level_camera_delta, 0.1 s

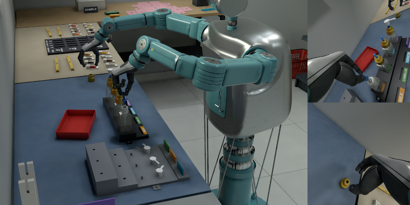R -331 742 2011, 0 100 0, -99 0 -12, 46, tips 15 16 124, 24 77 125, 7 78 126. L -117 646 1437, 0 100 0, 97 0 -23, 0, tips 15 -37 124, 16 -56 126, 7 -44 68. Base. Camera 839, 0 43 90, 100 0 0

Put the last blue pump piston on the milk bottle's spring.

R500530499500500500500t500500500i500500500m500501500 L500500500500500500501t500496499i500504498m500500500
